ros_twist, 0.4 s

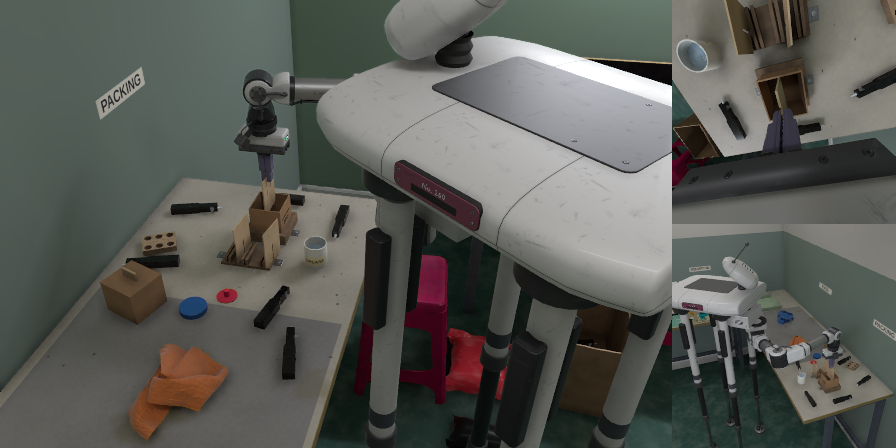R 710 17 162, 0 -1 -100, 77 64 0, 1. Base. Camera -415 649 915, 66 -49 -57, -60 -80 -2

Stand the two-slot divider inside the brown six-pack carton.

twist: {linear: {x: 0.001, y: 0.000, z: -0.011}, angular: {x: 0.02, y: 0.01, z: 0.00}}
gripper: {position: 0.000}
cmd_vel: {linear: {x: 0.000, y: 0.000}, angular: {z: 0.000}}
